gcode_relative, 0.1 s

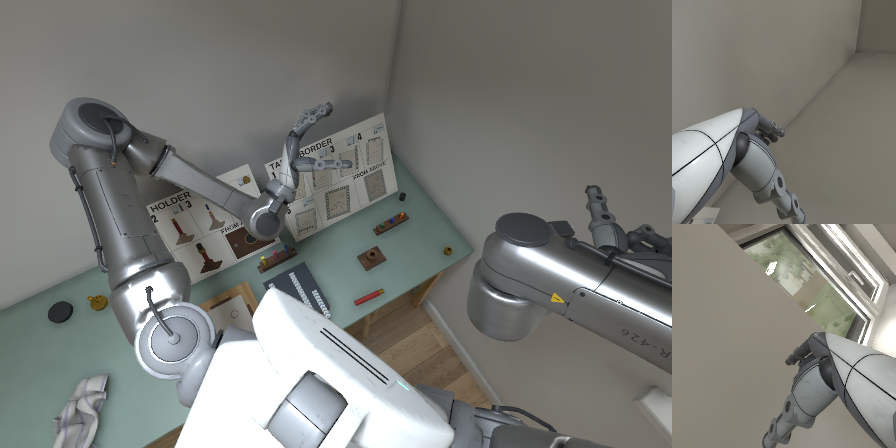R 393 -336 736, 95 -30 -9, -30 -95 6, 72, tips 9 -10 133, 17 108 136, 7 48 84, -11 43 80. L 558 121 552, 56 -82 15, -71 -56 -42, 104, tips 9 10 133, 25 -112 135, 6 -113 135, -11 -113 131. Base. Camera 57 -23 1139, 46 13 -88, 28 -96 0

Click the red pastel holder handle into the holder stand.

T1 G91 G1 X0.0 Y0.0 Z0.0 A0.0 B0.0 C0.0 S71.5
T1 M100 (middle) -0.3 0.5 -3.9
T1 M100 (ring) 0.1 -0.7 -1.9
